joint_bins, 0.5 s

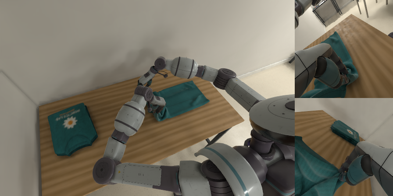R joints 103 11 -79 66 102 -60 -44, 803 196 147, 0 9 -100, -1 100 9, 0, tips 21 46 154, 30 64 155, 6 62 154. L joints 74 56 -47 117 92 -80 -39, 583 190 147, 0 9 -100, -1 100 9, 0, tips 21 -44 154, 29 -64 155, 7 -62 154. Torso joints 449. Base. Camera 98 501 1080, 53 -26 -81, -40 -92 3

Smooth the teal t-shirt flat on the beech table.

124 99 116 94 119 132 125 0 128 128 128 128 128 128 128 128 128 99 146 137 114 143 151 87 0 128 128 128 128 128 128 128 128 128 128 128 128 128
